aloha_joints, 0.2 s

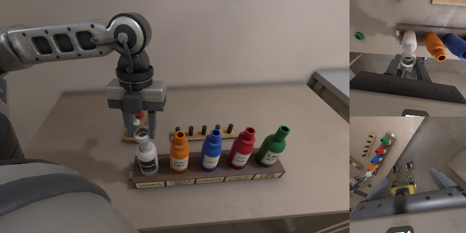R joints 158 27 -125 83 -34 103 -137, 371 -159 1302, 0 0 -100, 0 -100 0, 110. L joints 74 78 -68 135 -76 97 -92, 268 261 995, -18 -11 -98, 51 -86 0, 41. Torso joints 426. Base. Head 36 45. Camera 106 48 1302, 57 42 -71, 59 -81 0
[1.283, 1.363, -1.182, 2.350, -1.327, 1.696, -1.600, 0.37, 2.759, 0.466, -2.183, 1.446, -0.594, 1.801, -2.383, 1.00, 0.426, 0.000, 0.000, 0.000, 0.629, 0.785]

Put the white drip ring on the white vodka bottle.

[1.273, 1.359, -1.189, 2.343, -1.342, 1.688, -1.606, 0.28, 2.759, 0.466, -2.183, 1.446, -0.594, 1.801, -2.382, 1.00, 0.426, 0.000, 0.000, 0.000, 0.627, 0.784]
